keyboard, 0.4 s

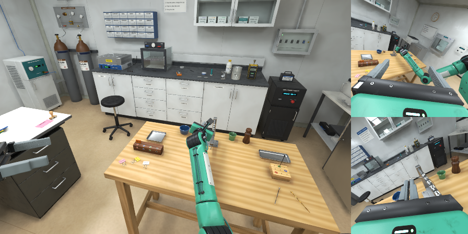R 164 504 796, 34 15 93, 89 28 -37, 4. L -322 279 321, 84 11 53, 54 -20 -82, 110. Camera 704, 0 50 87, 100 0 0

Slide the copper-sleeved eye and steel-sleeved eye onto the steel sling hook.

R> a17 f29 w6 k9 q2 l20 x4
